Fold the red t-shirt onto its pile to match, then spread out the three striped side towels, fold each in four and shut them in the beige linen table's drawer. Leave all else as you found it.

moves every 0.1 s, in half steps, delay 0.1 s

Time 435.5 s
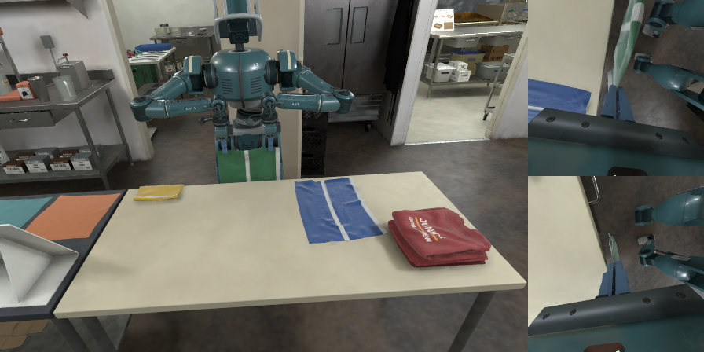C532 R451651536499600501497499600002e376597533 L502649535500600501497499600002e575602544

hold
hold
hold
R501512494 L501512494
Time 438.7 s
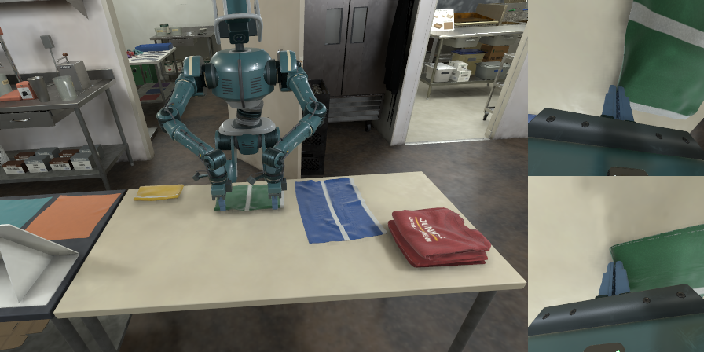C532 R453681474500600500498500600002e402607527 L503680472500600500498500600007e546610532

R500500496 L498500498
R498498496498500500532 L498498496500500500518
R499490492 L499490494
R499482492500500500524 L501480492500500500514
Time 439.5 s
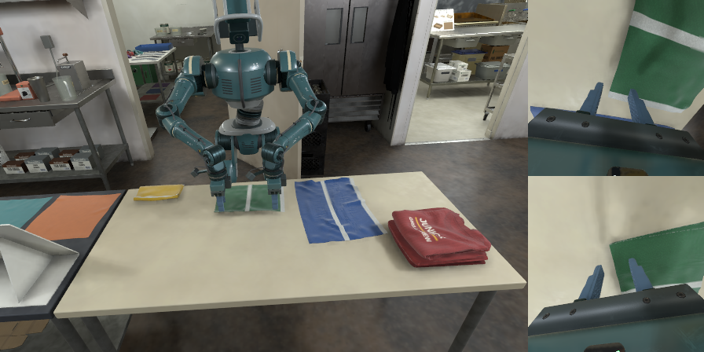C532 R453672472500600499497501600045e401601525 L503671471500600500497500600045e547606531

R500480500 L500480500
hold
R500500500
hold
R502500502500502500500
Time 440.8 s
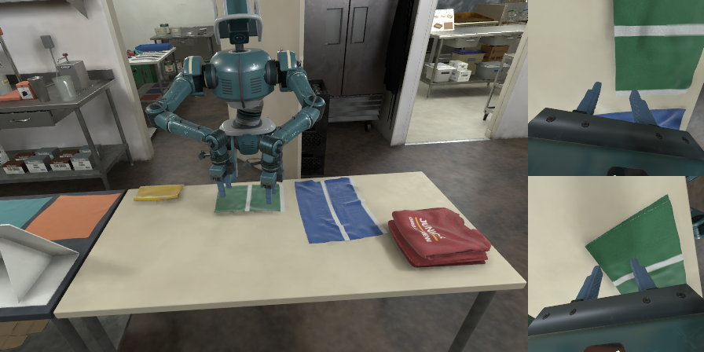C532 R457666487504600497536501593051e392602527 L499665469495600503536499593051e543603529

R516498540500536496500 L484498496500534504500
R516498536498534496503e492500503 L484498498500534502503
R518498532498534496500 L484498498502534502500
R519498530500536496500 L484498498502534504500
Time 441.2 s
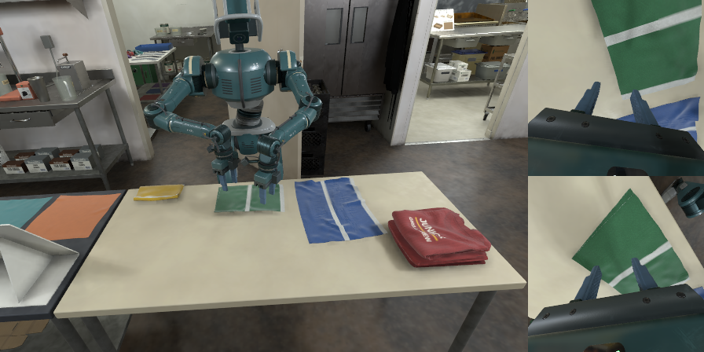C532 R461666494506600495559501581054e389603528 L495665468494600505559500581054e539602528

R519500528500536496500 L482500500502536504500
R519502528500534498500 L482500502500536502500
R519502526500534498500 L479500504500534502500
R521502525498536498503 L481502506502534502503
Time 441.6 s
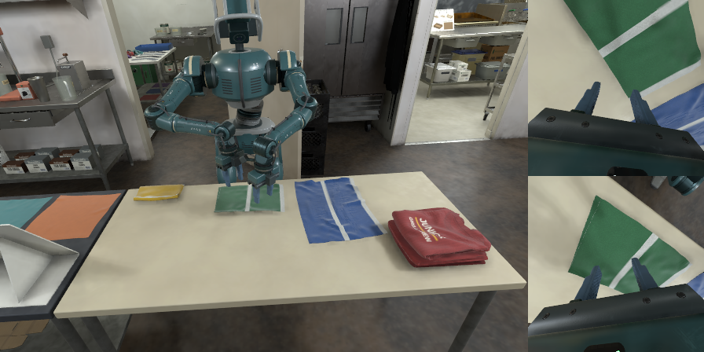C532 R465666500506600493578500562054e390605529 L491665469493600507578501563055e535602528

R522504523498536498500 L479504510502534500500
R522506523498534498500 L478506514502534500500
R524508521498534498500 L478508518502534502500
R524508519498534498500e521508496 L478508520504536502500
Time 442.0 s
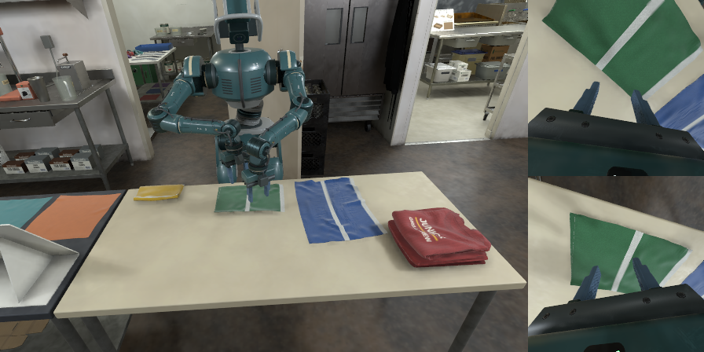C532 R470668505505599490592499540057e393608529 L486666472495599510591501540057e532603528

R524508517498536500500 L477510522504536500500
R524510515496536500503 L475510523504534500503e486498500
R526512515496534500500 L475510525504534500500
R525512513496532500500 L477510526504534500500
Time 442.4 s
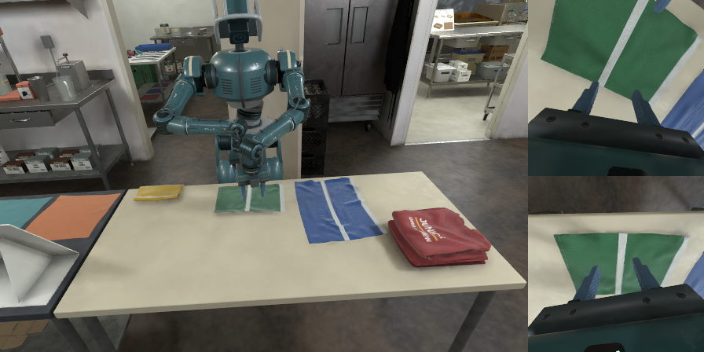C532 R475670508502599486599500515060e399610528 L481668477498599514599500515060e528603528

R521510508498528500500 L479510522504528500500
R515508506498520498500 L484508516502520500500
R508504503498510498500 L491504509
L498502504
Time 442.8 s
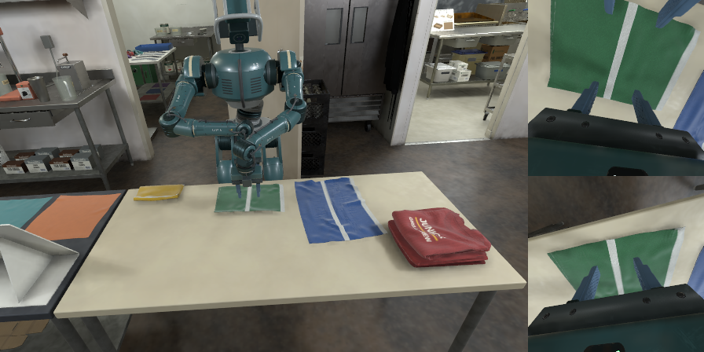C532 R478671509501599485600499502060e403613529 L478670480500599515600500503060e526604528

R500500500
hold
R500502500 L500502500
R502520500 L502520500500502500500
R504540498500502502500 L504540500
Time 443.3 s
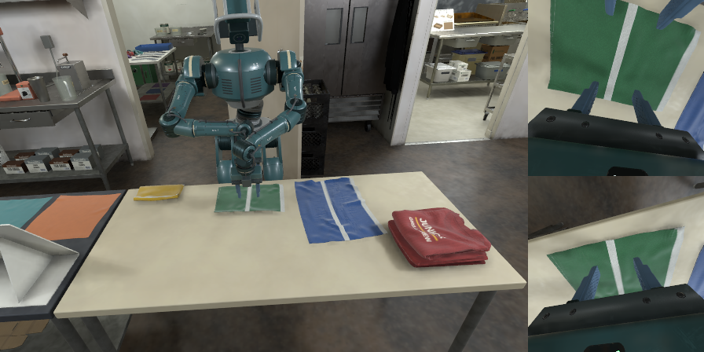C532 R478674509501599485600500502060e403613529 L479673480500599515600500502060e526605528

R506550499 L504550500502504502500
R506546499500502500500 L502546500
R502528500 L502528500
R500510500
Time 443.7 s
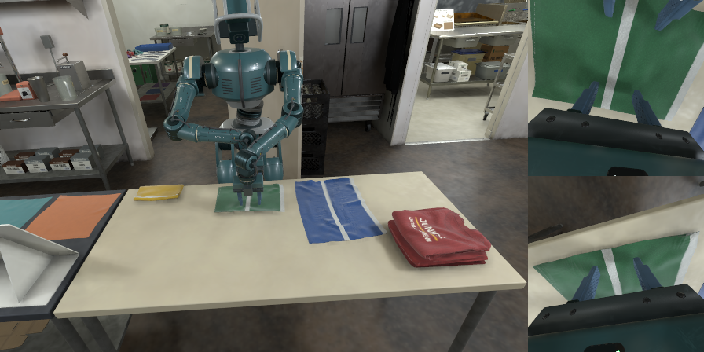C532 R479682509500599485600500501060e405618530 L479680480499599516600501501060e523609530

hold
hold
hold
R500502500 L500504500
R500506498 L500506500
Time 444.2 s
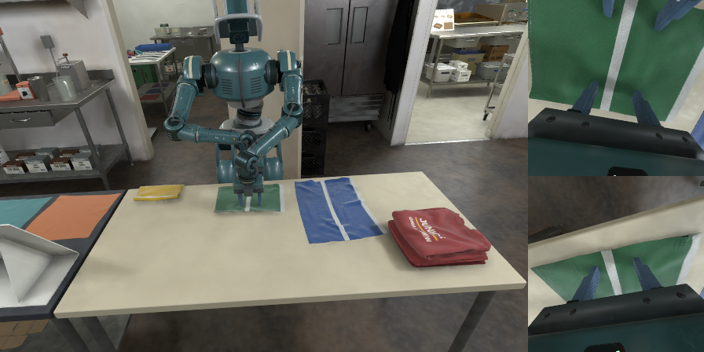C532 R479682509500599485600500501060e405618531 L479681480499599516600501501060e523609530

R500508498 L500508502
R500508500500500500497 L498506502
L500508502500500500497
L500508500500500500509
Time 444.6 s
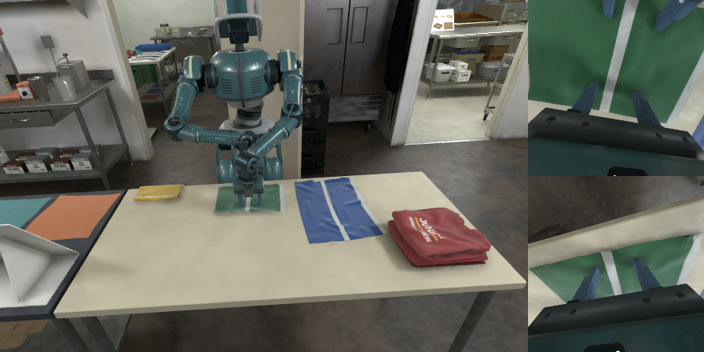C532 R479682509500599484600500501058e405618531 L479681480499599516600501501058e523610530

L500508500
hold
hold
R498508500500500500496 L500508500500500500494
hold
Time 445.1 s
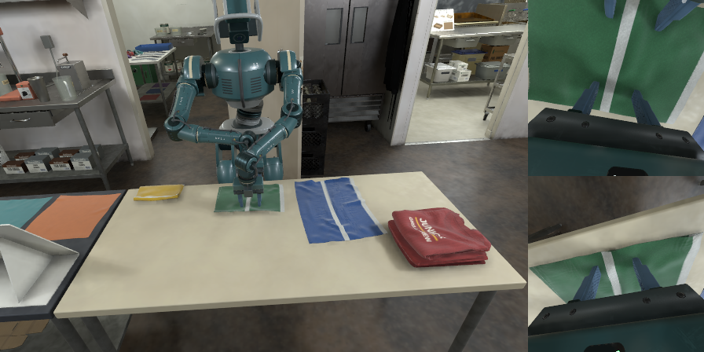C532 R479682509500599484600500501058e405618531 L479681480499599516600501501058e523610530

hold
hold
R500508500500500500494 L502508502502500500495
hold
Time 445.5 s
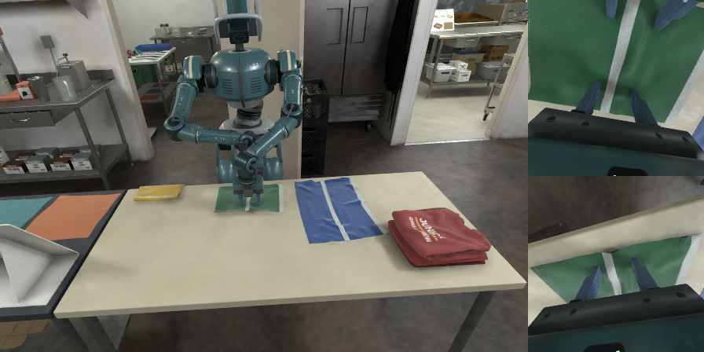C532 R479682509500599484600500501049e405618531 L479681480499599515600501501049e523610530

L502506500
hold
R498508500502500500495 L500508502500500500495
hold
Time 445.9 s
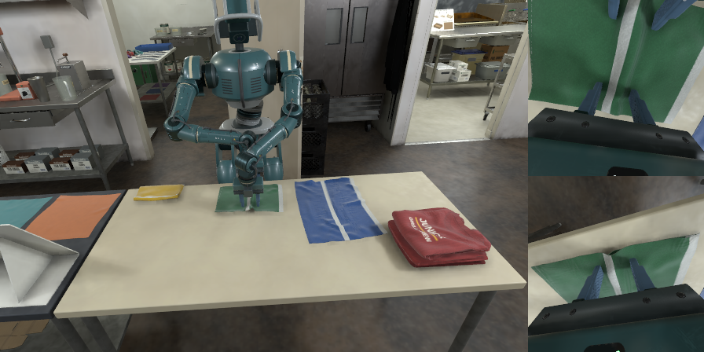C532 R479682509500599484600500501044e405618531 L479681480499599515600501501044e523610530

hold
hold
R500508500500500500495 L502508502502500500495
hold
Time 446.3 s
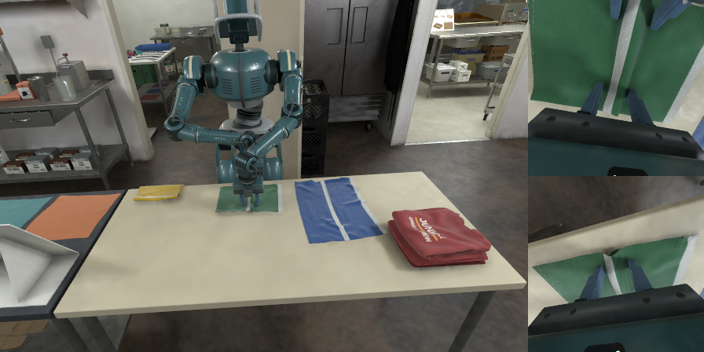C532 R479682509500599484600500501040e405618531 L479681480499599515600501501040e523610530

hold
hold
R498510500502500500495 L502508500502500500495
hold
R498508502500502500494 L500508502500500500494
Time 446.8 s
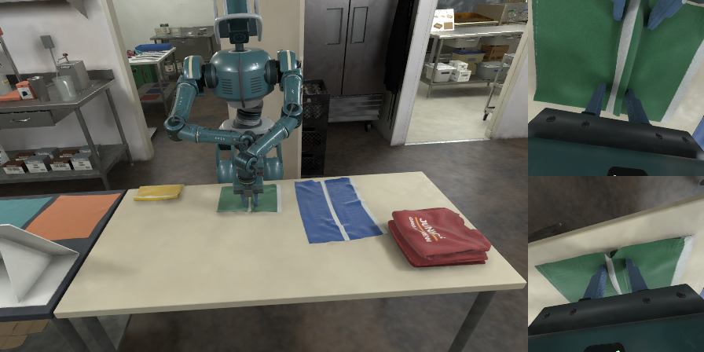C532 R479682509500599484600500502035e405618531 L479681480499599516600501501035e523610530

hold
hold
L502508500502500500500
R500510500502500500495 L502508500502500500495
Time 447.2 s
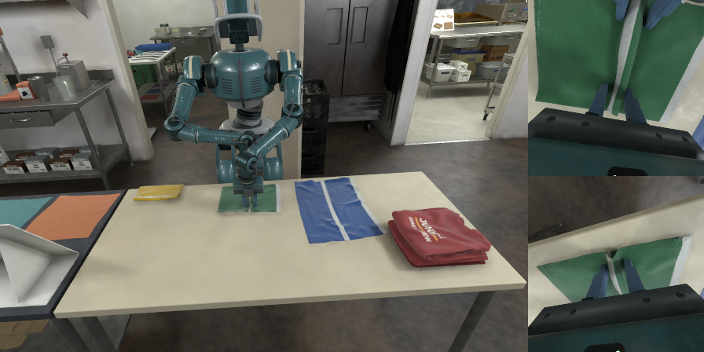C532 R479682509500599484600500501029e405618531 L479681480499599515600501501029e523610530

hold
R498508500502500502494 L500508502502500500494
hold
R500508502500500500495 L500508502500500500494
